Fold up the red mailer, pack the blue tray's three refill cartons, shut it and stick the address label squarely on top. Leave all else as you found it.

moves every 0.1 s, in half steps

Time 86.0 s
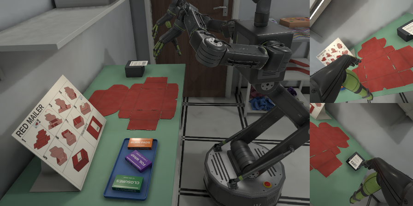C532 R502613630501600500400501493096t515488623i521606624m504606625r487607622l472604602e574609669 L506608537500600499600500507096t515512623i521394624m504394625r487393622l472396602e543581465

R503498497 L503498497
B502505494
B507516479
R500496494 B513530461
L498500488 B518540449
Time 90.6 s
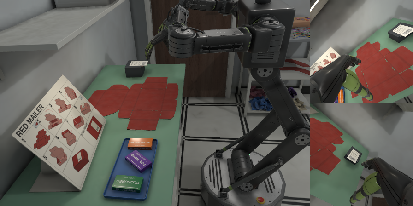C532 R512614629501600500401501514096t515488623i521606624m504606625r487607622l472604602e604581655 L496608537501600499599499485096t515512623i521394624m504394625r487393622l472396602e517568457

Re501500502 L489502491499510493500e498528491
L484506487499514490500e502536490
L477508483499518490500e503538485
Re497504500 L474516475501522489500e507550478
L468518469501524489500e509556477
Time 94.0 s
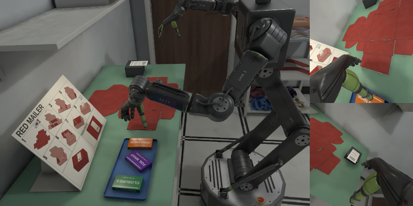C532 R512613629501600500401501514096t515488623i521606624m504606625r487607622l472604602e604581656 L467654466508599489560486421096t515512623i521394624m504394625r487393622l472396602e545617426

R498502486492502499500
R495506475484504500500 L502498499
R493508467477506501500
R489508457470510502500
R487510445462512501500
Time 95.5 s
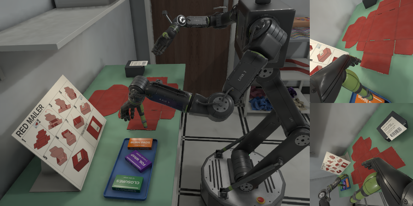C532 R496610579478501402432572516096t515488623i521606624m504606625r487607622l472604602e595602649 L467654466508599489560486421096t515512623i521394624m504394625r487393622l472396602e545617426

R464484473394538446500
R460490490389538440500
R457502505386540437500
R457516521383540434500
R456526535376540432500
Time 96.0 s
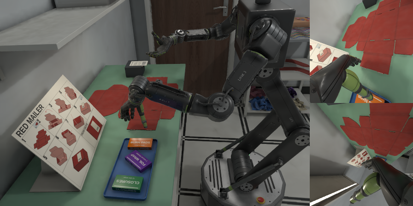C532 R482609582429445456474579444096t515488623i521606624m504606625r487607622l472604602e595617641 L467654466508599489560486421096t515512623i521394624m504394625r487393622l472396602e545617426

R455534546372542436500
R457538552377546442500
R463538552393546452500
R472538550408546460500
R484546545416546463500
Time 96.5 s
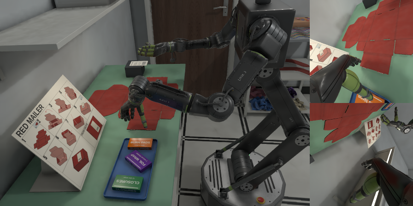C532 R471621599408483536462509408096t515488623i521606624m504606625r487607622l472604602e594627633 L467654466508599489560486421096t515512623i521394624m504394625r487393622l472396602e545617426

R494556536421546462500e486516478
R505566527424544460500e484512482
R516572518428542461500e486512483
R526576509431542459500e486512483
R537572503435540458500e486508486
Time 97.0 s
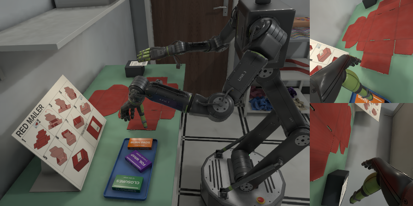C532 R474640605432543559428477434096t515488623i521606624m504606625r487607622l472604602e591631627 L467654466508599489560486421096t515512623i521394624m504394625r487393622l472396602e545617426

R546564498438538458500e488502492
R553552497441536458500e490498498
R553532494445532460500e491494502
R550518491453526464500e491492505
R549508490459520467500e494490508
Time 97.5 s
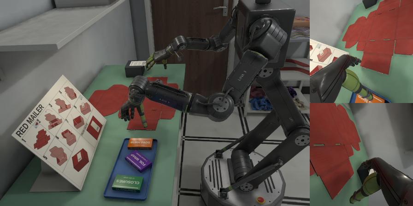C532 R490655602477590536404486475096t515488623i521606624m504606625r487607622l472604602e590630627 L467654466508599489560486421096t515512623i521394624m504394625r487393622l472396602e545617426

R546502487464516470500e495490510
R545496485470512473500e496492508
R544494484474510475500e495492507
R541492484475508477500e497492505
R537490485479506478500e497494505
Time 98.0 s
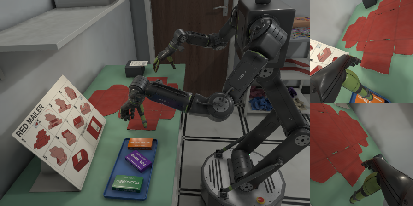C532 R502655597502599512401504486096t515488623i521606624m504606625r487607622l472604602e589628629 L467654466508599489560486421096t515512623i521394624m504394625r487393622l472396602e545617426

R534490487484504482500e495494504
R528492490488504486500e495496504
R520492493491502489500
R516492494492502491500
R510494497
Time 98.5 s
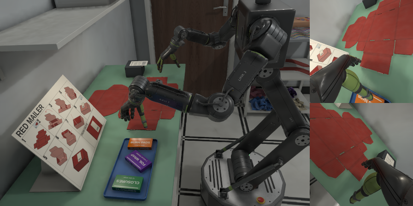C532 R509653595514599502402514488096t515488623i521606624m504606625r487607622l472604602e589627631 L467654466508599489560486421096t515512623i521394624m504394625r487393622l472396602e545617426

R506498498499500498500
hold
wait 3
R502496499
hold
R503496500
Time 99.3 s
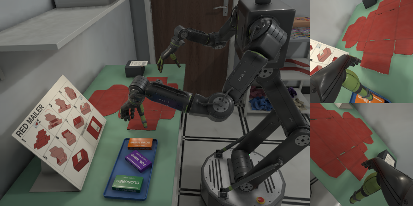C532 R509653594514599502402514488096t515488623i521606624m504606625r487607622l472604602e589627631 L467654466508599489560486421096t515512623i521394624m504394625r487393622l472396602e545617426

hold
R503498500
hold
Lt502499500i500499499
Lt527482502i501494497m500494499r500498500
Lt554452492i503477488m500480496r499489496l498497498
Lt555425473i504470481m500467488r497476488l495493495
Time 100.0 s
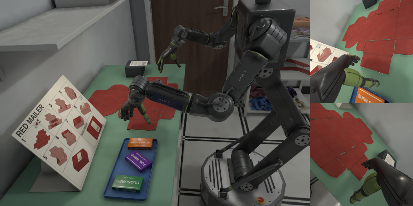C532 R509653594514599502402514488096t515488623i521606624m504606625r487607622l472604602e589627631 L467654466508599489560486421093t546493624i522385620m504385624r487389621l471395602e545617426

Lt522414456i504475480m500468484r496474484l491486489
Lt487431460m500480486r496476481l491485486
Lt477461477m501490491
Lt488487492i501495495m501493493r499492493
Lt492495499m500494495l498497496
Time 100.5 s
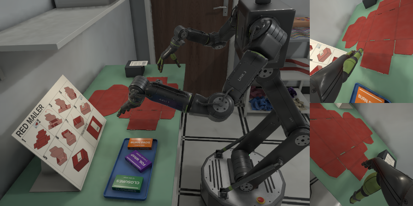C532 R509653594514599502402514488096t515488623i521606624m504606625r487607622l472604602e589627631 L467654466508599489560486421030t560398575i527357598m505349604r482355597l462381591e545617426

Rt502501500i500501499 Lt495498499m500497497l498496495
Rt527518502i501506497m500506499r500502499 Lt496498499
Rt554548492i503523488m500519496r499511496l498503498 Lt495498500
Rt555575473i504530481m500533488r497525488l495507495 Lt493497500
Rt522586456i504525480m500533484r496528484l491514489 Lt497499500
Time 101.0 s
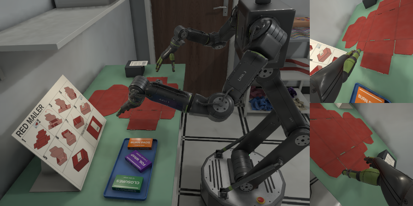C532 R509653594514599502402514488069t578549607i525632609m504635617r485626613l469608600e589627631 L467654466508599489560486421028t552395575i527356597m504347602r482355597l460380589e545617426

Rt487569460m501521486l491515486 Lt502501500
Rt477539477m501510491r498510491
Rt488513492i501505495m500507493r499507493 Lt503501500
Rt492504499m500505495r499506494l498503496
R493510501t496502499l498504495 L503512500
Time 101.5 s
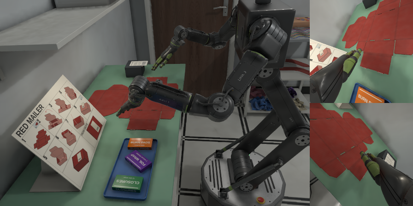C532 R509653594514599502402514488031t558603575i527644597m504653602r482645598l461619590e589627631 L467654466508599489560486421030t556396575i527356597m504347602r482355597l460380588e545617426

R471536503 L503546500
R453560506 L501568502
R446570507 L501566502
R450566506 L501548502
R460552505498500501500 L503532500
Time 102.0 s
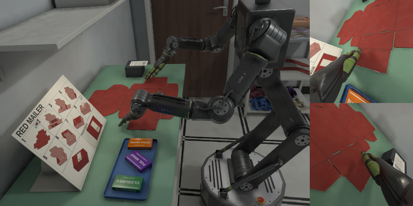C532 R497668596515599502402515488030t556604574i527644597m504653602r482645598l460620589e584630625 L467668466509599489560486421030t556396575i527356597m504347602r482355597l460380588e547621429

R471538503 L503518500
R479526502
R486516502
L503498500
Ri500500499
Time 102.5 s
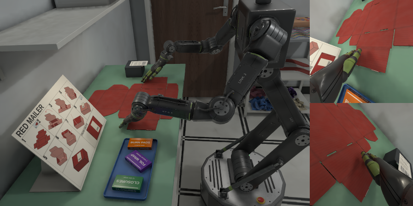C532 R492674596512599501402512488031t556604574i527644597m505656599r482645598l460620588e581631622 L467671466508599489560486421030t556396575i527356597m504347602r482355597l460380588e547622429

Rm499497504
Ri500499500l500502497
Ri500500501 Lm500500501
Rm499495505
hold
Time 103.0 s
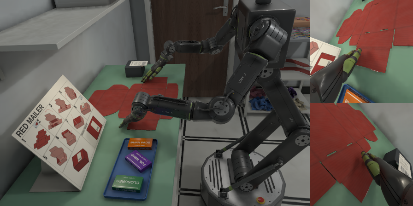C532 R492674596512599501401512488031t556604574i527644596m504655599r482645598l461620589e581631622 L467671466508599489560487421030t556396575i527356597m504346602r482355597l460380588e547622429

Rm499495505 L501500502m500502501
Ri500499501 L503502500m500502502
R507504502 Lm500501500
R522504505502494496500 L519500497
R539502509502486496500i500499500m500495506 L537500495
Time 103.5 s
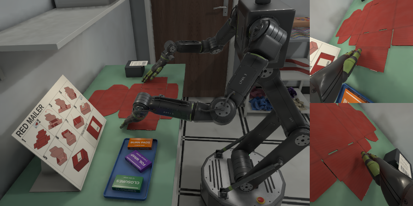C532 R494674597512599502402512485031t556604574i527644597m503655599r482645598l461620589e582631623 L469671466508599490560487421030t556396575i527356597m504346600r482355597l460379588e548623428

R557500512500482494500i500500499 L556498492m500502502l500498497
R566500512499478496500i500500499 L566498491
R568500516500474497500i499500500m501494507 L569496491
R567500517502472496500i500500501m501494507 L568496490m501502503
R564498517500470494500 L568498490
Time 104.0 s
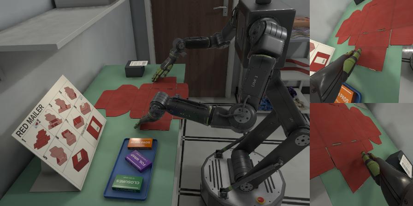C532 R509673600511599505408512463030t556604574i527644596m504653602r482645598l461620588e595628632 L486671463508599489560487421030t556396575i527356597m504347602r482355597l461380589e562624418

R561500516500470494500 L565502490m501502503
R557500515500472497500 L563502491m500501502
R553500513500474497500 L560502491
R547498512502478496500m502496505 L553500492m501501502
R539498512502480496500m502496504 L545498494m501500501
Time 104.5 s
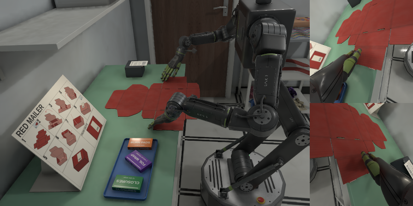C532 R522672604510599508419513443029t556604574i527644597m504652604r482645598l461621588e605620640 L502671461508599489560487421030t556396575i527356597m504345601r482355597l461380589e575621408

R525500505500486497500 L526498496m501502502
hold
Rm501498502 Lm501501501
Lm501502502
R507498499m501499501 L500498500
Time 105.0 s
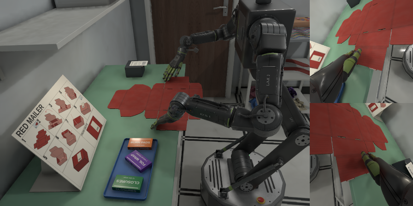C532 R523672604510599507421512440029t556604574i527644597m505651604r482645598l461621588e607618642 L504671460508599489560487421030t556396575i527356597m505346601r482355597l461380589e577619407

R519476482 L475480495m500502502
R535450457500498497500m501499500 L440458488500502500500
R550452432502492499500m500501499 L414464494510510505500m499500500
R562476413502486499500m499503497 L406492509522518510500m499499499
R566492402502482499500 L414516523530524514500
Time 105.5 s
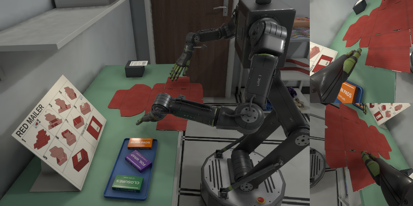C532 R535665588510599509426514435029t556604574i527644597m505653603r482645598l461621588e609617643 L485667461503600500553498415029t556396575i527356597m504347603r482355597l461380588e565621413

R565496400500478500500 L427524528535528517500
R566498402499478498500 L439534530537530519500
R565498403499478498500 L448542531535528520500
R563504402500478500500 L461542531530524517500
R559512405500478500500 L469536526524520513500
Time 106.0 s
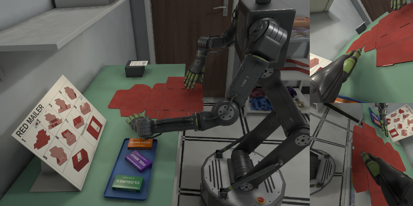C532 R552665562508599511441514421029t556604574i527644597m504653602r482645598l461621588e608627634 L469676471493594532528533410030t556396575i527356597m504347602r482355597l461380588e551627431

R546526424500484500500 L480526517516514510500
R530538449500490500500 L489518512511510507500
R516540473500494503500 L495510507505506503500
R508532491500498506500
R504528499499500508500
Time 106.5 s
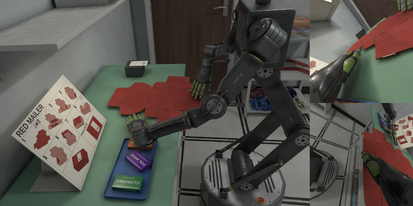C532 R557674552505599512446512417030t556604574i527644597m504654601r482645598l461621588e610634627 L466680474491591540520541411030t556396575i527356597m504347602r482355597l461380588e542624439

R503528503500500513500e531500497
R501526502503500519500
R501526502504500523500l500499500
R501526502505500525500
R501528502505500525500m501499502
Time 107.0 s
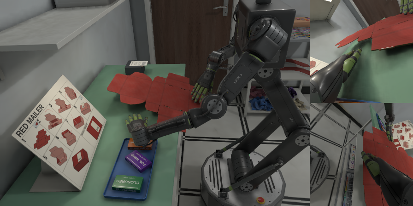C532 R556681552486598514444504417030t556604574i527644597m504654601r482645598l461619590e620634626 L467680474492591540520540411030t556396575i527356597m504347602r482355597l461380588e542624439

R498528501504500523500m501498502l499504495
R497526500504500523500m501499502
R496524501505500525500m500499500
R494524502504500523500m500499501 L501498504
R496516501503500516500 L499496527
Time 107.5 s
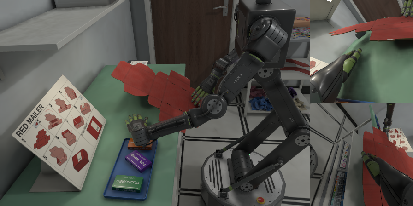C532 R554688553466592517444495417030t556604574i527644597m505654601r482645598l461621588e630634623 L466680474491591539521540411030t556396575i527356597m504347602r482355597l461380588e542624439

R498506501m499498502 L494496555
Rm499498502 L491496573
R501500502500500500500 L491496576
Rm499498502 L491496576
R501498502 L491494576
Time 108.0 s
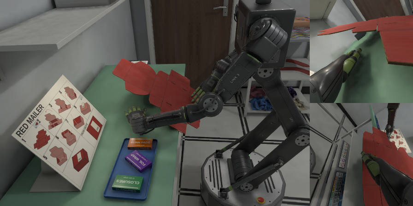C532 R554688553464592517445494417029t556604574i527644597m505653602r482645598l461621588e631634622 L464679493492592539520540411030t556396575i527356597m504347602r482355597l461380588e541626447

R504486502498500488500m499498502 L492494575
R507470499496502474500m499498502 L493496572
R509462498496500467500m499498502 L495498549
R507460499496500464500m499498502 L498498520
R506454500495500463500
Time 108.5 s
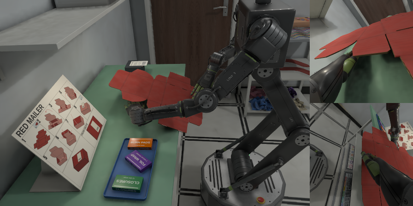C532 R556681552488598514445505417029t556604574i527644597m505651603r482645598l461621588e621634626 L462679506492592539521540411030t556396575i527356597m504347602r482355597l461380588e539627455

R503448500495502463500m499499502 L503498497501500502500
R494442500494504471500m499501500
R482438497491508484500m500502498
R463452497486514499500m500502498
R446470498481518511500
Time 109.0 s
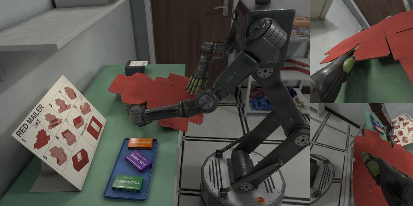C532 R551667552503600504439505421029t556604574i527644597m504653602r482645598l461621588e609634627 L462679506491591540520541411030t556396575i527356597m504347602r482355597l461380588e539627454

R436490496480518514500
R432502494482512516500
R430510494482508516500
R431516496485508516500
R442530494488506513500
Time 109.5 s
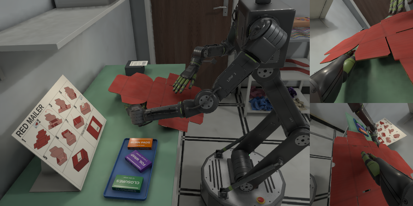C532 R532670550490599488432484428030t556604574i527644597m504653602r482645598l460621588e607636624 L462679506491591540520541411030t556396575i527356597m504347602r482355597l461380588e539627454

R456542495491504511500
R476546497492502506500l500499500
R494544500
R503534500m501501499r500497503
R504526499m501500499r500497503l499504495
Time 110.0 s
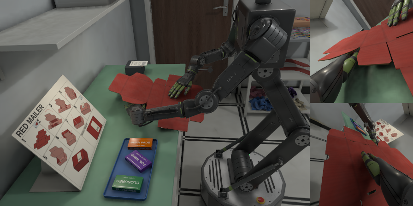C532 R526679549485597483432477430031t556604574i527644597m504656600r482646596l461619590e608638622 L462679506491591540520541411030t556396575i527356597m504347602r482355597l461380588e539627454

R506520500503500497500m501500500r501498502l499504495
Rm501499501r501498502l499504495 L500494500
Ri500500499m501496505l500503495
Rr501496504l500502496
Ri500499501m501495506r501496505l500502496
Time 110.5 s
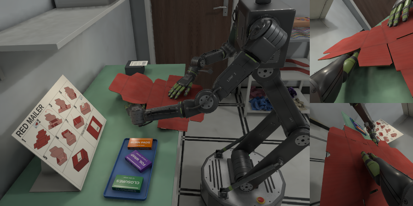C532 R526681549483597483433476430032t556604574i527644596m504657597r482648594l461622586e609638621 L462679506491591540520541411030t556396575i527356597m504347602r482355597l461380588e539627454

R506510500m501494507r501496504l499502496
R506512500i500500501m501493508l499502495
R506514500r501496505l500500499
R506514500m500492509r501496505l500499500
R507514502r501495506l500499501
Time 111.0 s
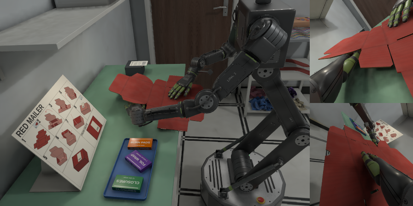C532 R526681549482597482433475430031t556604574i527644596m504656598r482647595l461621588e609638621 L462679506491591540520541411030t556396575i527356597m504347602r482355597l461380588e539627454

R507514502i499499501m500492509l499502498
Ri499498501m500492509r501495506
R507514502i500499501m500491510l499502497
Ri500499500r501495507l500502497
Ri500499501m500490511r501494507
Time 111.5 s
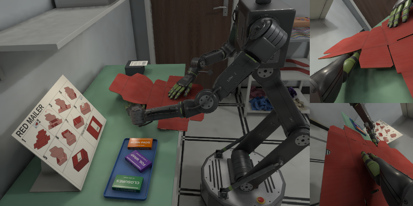C532 R526682549482597482433475430031t556604574i527644596m504656599r482647596l460622587e609638621 L462679506491591540520541411030t556396575i527356597m504347602r482355597l461380588e539627454

Rr501493508l500502497 L503494500
R508516504m500489511 L510478502497504500500
Ri500499502m500489512 L520456502493510498500t500499499
R510516502 L528446505492516496500
R510516502i500499501m501489512 L533446508492520499500
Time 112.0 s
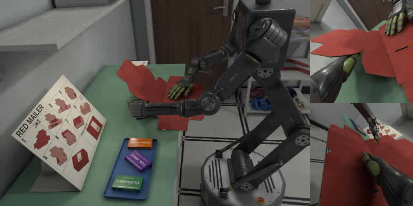C532 R526682549482597482433474430030t556604574i527643597m504654601r482645598l461621587e609638621 L467671506495593536513536408029t554396575i527356597m504347602r482355597l461380588e541627451

R508518504m501489511 L537450513492522499500t501500498
L541458515490524498500
Rm500489511 L547466515490524498500e497490484
R508516504r501496504 L553476513490524501500t503500499
R508518504r500496504 L555494506493516501500t504501499
